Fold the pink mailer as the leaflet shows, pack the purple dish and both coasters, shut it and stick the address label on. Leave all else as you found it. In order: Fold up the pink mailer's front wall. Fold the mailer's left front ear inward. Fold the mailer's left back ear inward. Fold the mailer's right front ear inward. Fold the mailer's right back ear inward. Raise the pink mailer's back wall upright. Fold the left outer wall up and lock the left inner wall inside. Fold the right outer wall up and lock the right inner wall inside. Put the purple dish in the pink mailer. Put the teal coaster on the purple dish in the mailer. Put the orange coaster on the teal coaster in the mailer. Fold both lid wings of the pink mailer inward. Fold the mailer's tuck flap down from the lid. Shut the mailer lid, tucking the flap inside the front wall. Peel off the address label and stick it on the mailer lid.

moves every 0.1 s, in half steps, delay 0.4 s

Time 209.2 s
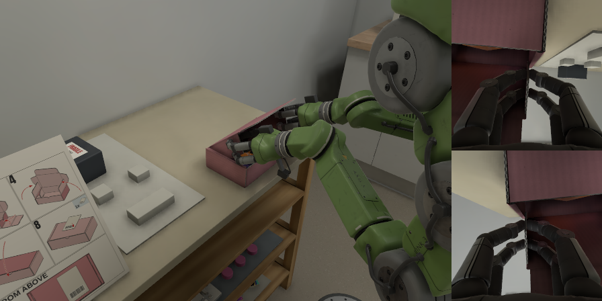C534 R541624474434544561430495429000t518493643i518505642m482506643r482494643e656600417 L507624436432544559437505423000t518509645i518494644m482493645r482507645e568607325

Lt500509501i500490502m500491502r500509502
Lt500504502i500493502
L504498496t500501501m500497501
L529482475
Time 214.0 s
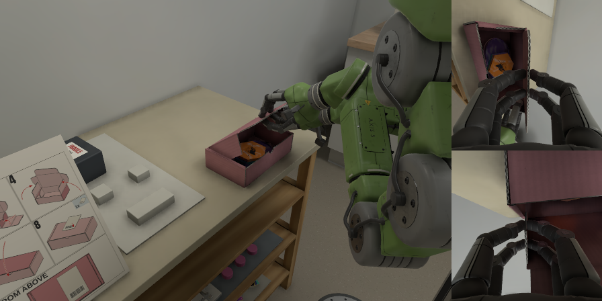C534 R540625475434544561430495429000t518493643i518505642m482506643r482494643e656598418 L527606445440559554456420540000t518508644i518494643m482494643r482508644e561600341

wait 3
L501498499
hold
hold
Rt500513494i500482491m500478488r500521488
Rt500501500i500499500m500499500r500501500
Rt500499500i500501500m500501500r500499500
Rt500499499 L501498499500500500500
Rt500499499i500501499m500501499r500499499
Rt500499500i500502500m500501500r500498500
Rt500494501i500508502m500508501r500492501
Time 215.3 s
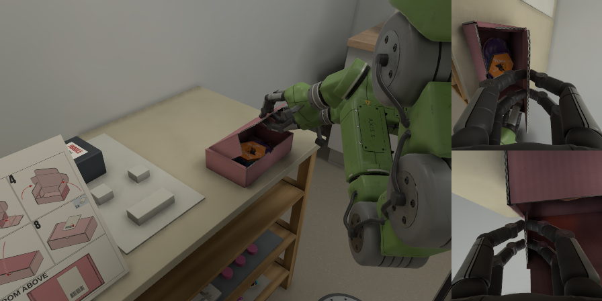C534 R540625475434544561430495429000t518492644i518506643m482507644r482493644e656598418 L527606445440560554456420540000t518506643i518494643m482495643r482507644e561600341

Rt500491502i500510503m500510502r500491502
Rt500490502i500509503r500492502
Rt500496502i500506503r500495502
R510492490m500502501
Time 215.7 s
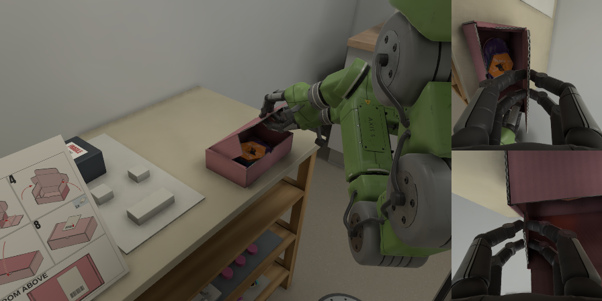C534 R540625475434544561430495429002t518489644i518507642m482509644r482491644e656598418 L527606445440560554455420540000t518506643i518494643m482495643r482507644e561600341

R526482475i500502501
R538474465i500501500
R541472462r500499500e529484508 Le500514506
R536478479498502490500
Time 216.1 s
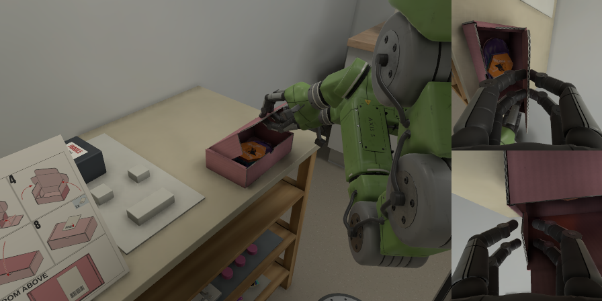C534 R540625475434544561430495429023t518479646i518517646m482519646r482482646e656598418 L527606445440560554456420540000t518507643i518494643m482495643r482507644e561600341

R529490510492502473500
R521498533487502461500
R518500539486502457500
R517500538484500455500
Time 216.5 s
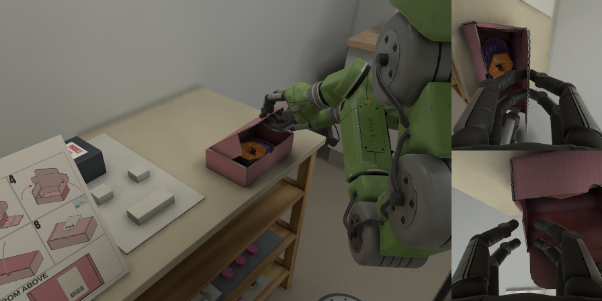C534 R547620468434544561430495429023t518480647i518519647m482520646r482481646e664595420 L527606445440560554456420540000t518507643i518494643m482495643r482507644e561601342

R518500539484500455500
R517500540484500458500t500505500i500495500m500496500r500505500
R510498542483496460500
R497496547480484465500t500505500i500495500m500495500r500505500
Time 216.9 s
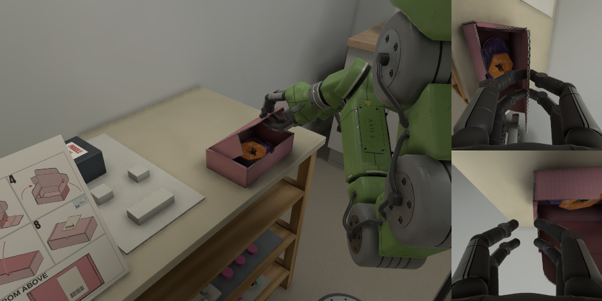C534 R553620473449563558429507430024t518480647i518519647m482520646r482480646e658594416 L528606445440560554456420540000t518507643i518494643m482495643r482507644e561602342

R481494553478470474500t500501500i500499500m500499500r500501500 Lm500535474r500462470
R465492561474460481500t500508497i500489496m500489496r500511496
R455490562471454487500t500502500i500498500m500498500r500502500
R450492560474450490500t500505499i500493498m500493498r500507498
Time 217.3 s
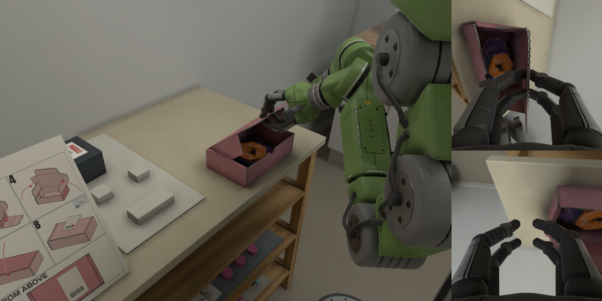C534 R557620482471583548435520427017t518484647i518516647m482517646r482483647e640592418 L528606445440560554456420540000t518507643i518494643m482495643r482507644e561602342

R445498550481448491500t500510496i500486494m500486494r500514494
R440504537490446493500t500498501i500503501m500502501r500497501
R437508526497444494500m500506503
R434512518503442497500
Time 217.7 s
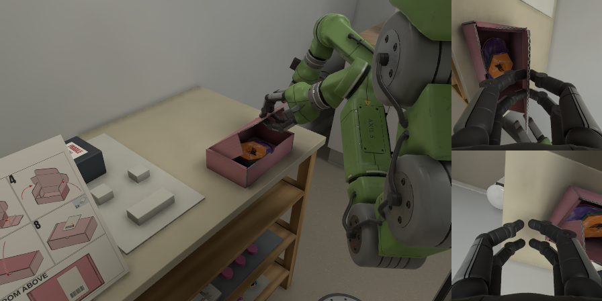C534 R550619494475594524461513409004t518489645i518509645m482510645r482490645e620587431 L528606445440560554456420540000t518507643i518494643m482495643r482507643e561602342

R431514515506442497500
R431520507503444497500
R428526493499446499500m500501500
R423534474494448497500
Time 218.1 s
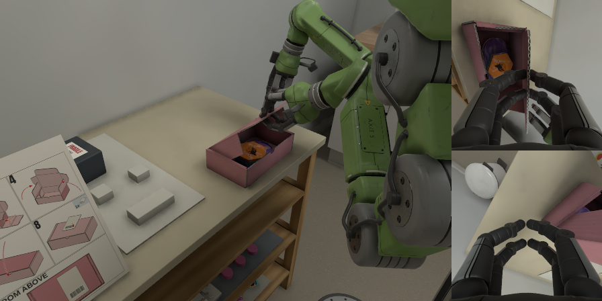C534 R538619503476597504501505400004t518489646i518509645m482510645r482490645e605581448 L528606445440560554456420540000t518507643i518494643m482495643r482507643e561602342

R419542455489452498500
R420548439484458496500
R423550431484462496500
R428544425489472498500 Lt501475484
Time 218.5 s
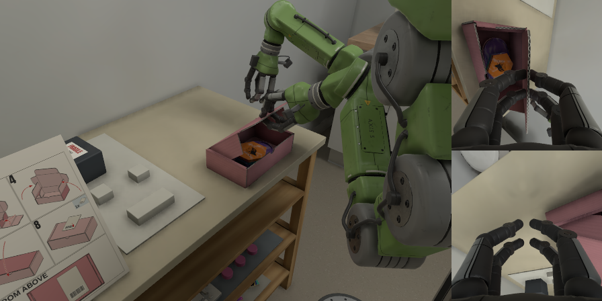C534 R523623505478597495543505410009t518487647i518512646m482512647r482487646e592578457 L527606445440560554456420540000t518507643i518494643m482495643r482507643e561602342

R436538419494484500500
R456530421499494501500
R482520434
R498512455
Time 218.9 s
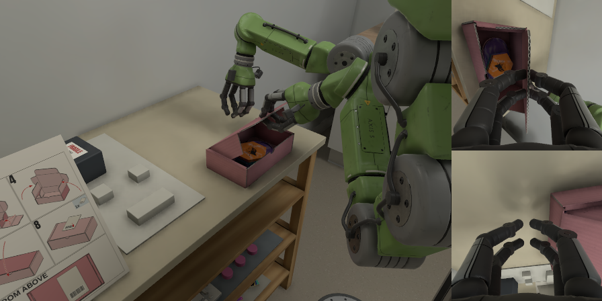C534 R506632494486596478570494429009t518487647i518512646m482513646r482487646e577573462 L527606445440560554456420540000t518507643i518494643m482495643r482507643e561602342

R504504479499500501500
hold
hold
hold
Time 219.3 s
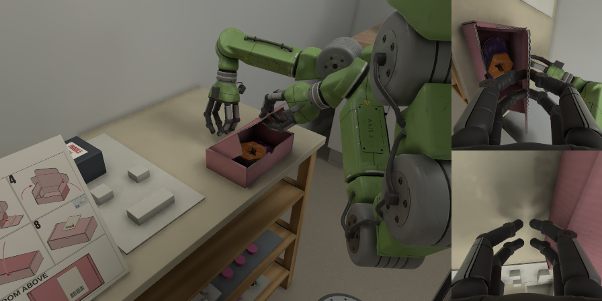C534 R496638478488596474576492435009t518487647i518512646m482513646r482487646e571575456 L527606445440560554456420540000t519507643i518495643m482495643r482507643e561602342

L515524487510500512500
L529548475521498525500
L530560471527500530500
L525562477528500532500
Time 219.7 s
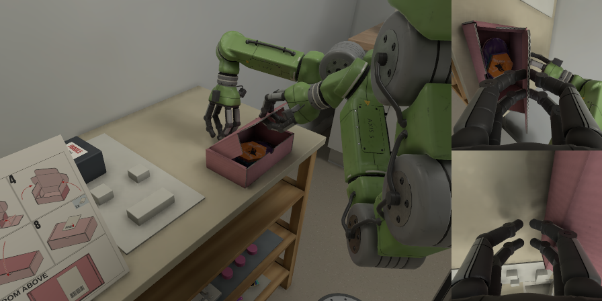C534 R497639476488596474576492435009t518487647i518512646m482513646r482487646e572576455 L527606445440560554456420540000t519507643i518495643m482495643r482507643e561602342

L521564481528500532500
L515556487528502532500
L506522497529502533500
L495486506529500530500
